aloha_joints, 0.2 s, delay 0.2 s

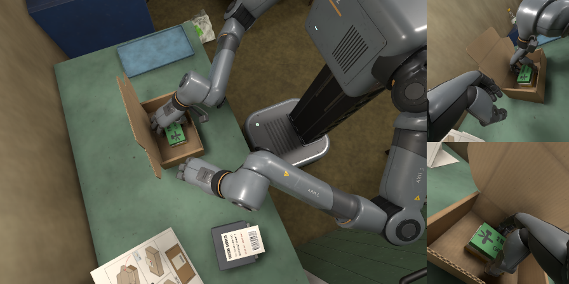R joints 33 22 -46 95 9 -78 56, 612 -41 849, 0 0 -100, 100 0 0, 73, tips 17 2 124, 28 91 125, 6 91 124, -17 91 121. L joints 26 57 -25 117 65 -58 1, 583 161 965, 12 -13 -98, -69 70 -18, 26, tips 17 -25 123, 25 -68 124, 6 -68 125, -14 -68 121. Torso joints 653. Base. Camera 579 294 1657, -10 -28 -96, -93 36 -1
[0.449, 0.991, -0.444, 2.050, 1.133, -1.006, 0.015, 0.28, 0.017, -0.025, 0.123, 0.025, -0.068, 0.124, 0.006, -0.068, 0.125, -0.014, -0.068, 0.121, 0.582, 0.380, -0.808, 1.652, 0.164, -1.365, 0.980, 0.76, 0.017, 0.002, 0.124, 0.028, 0.091, 0.125, 0.006, 0.091, 0.124, -0.017, 0.091, 0.121, 0.653, 0.000, 0.000, 0.000]

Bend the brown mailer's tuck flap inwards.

[0.450, 0.991, -0.443, 2.051, 1.134, -1.008, 0.016, 0.27, 0.017, -0.025, 0.123, 0.025, -0.067, 0.125, 0.006, -0.068, 0.125, -0.015, -0.068, 0.121, 0.603, 0.391, -0.771, 1.721, 0.188, -1.440, 0.958, 0.76, 0.017, 0.002, 0.124, 0.028, 0.091, 0.125, 0.006, 0.092, 0.124, -0.017, 0.091, 0.121, 0.653, 0.000, 0.000, 0.000]
